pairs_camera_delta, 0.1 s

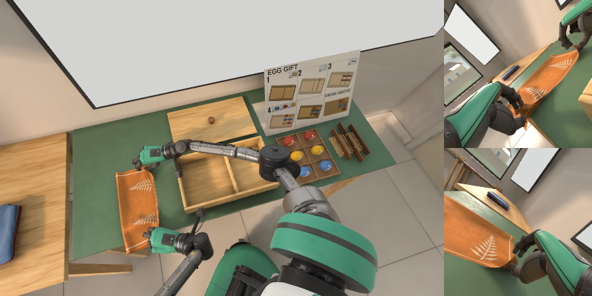R -316 81 945, -46 45 76, -88 -12 -46, 21, tips 15 29 124, 23 65 125, 6 65 125, -10 41 63, -22 40 58. L -234 313 828, -45 34 83, 88 34 34, 20, tips 15 -30 124, 24 -65 125, 6 -65 125, -10 -41 64, -22 -40 58. Base. Camera 909, 1 -46 -89

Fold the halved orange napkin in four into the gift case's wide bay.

R: position x=+15 y=-6 z=-4 grip=+6 thumb thumb_x=+0 thumb_y=-3 thumb_z=+0 index index_x=+0 index_y=+2 index_z=+0 middle middle_x=+0 middle_y=+3 middle_z=+0 ring ring_x=+0 ring_y=+0 ring_z=+1 little little_x=+0 little_y=+0 little_z=+0 | L: position x=+14 y=-6 z=-4 grip=+5 thumb thumb_x=+0 thumb_y=+4 thumb_z=+0 index index_x=+0 index_y=-2 index_z=+0 middle middle_x=+0 middle_y=-2 middle_z=+0 ring ring_x=+0 ring_y=+0 ring_z=+1 little little_x=+0 little_y=+0 little_z=+0 | base forward=+0 left=+0 turn_left=+0.0
